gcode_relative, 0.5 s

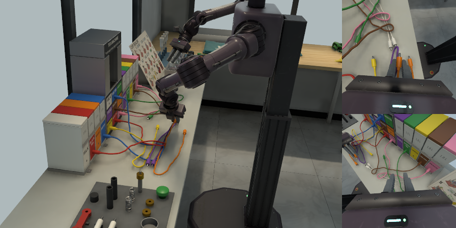R 442 -301 1015, 43 51 -74, 76 -64 0, 24. L 354 72 842, -11 -56 -82, -98 21 -1, 14. Base. Camera 183 1608 1620, 11 -89 -44, -99 -15 5

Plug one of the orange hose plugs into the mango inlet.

T2 G91 G1 X18.3 Y2.4 Z-18.4 A0.3 B-0.2 C0.0 S14.3
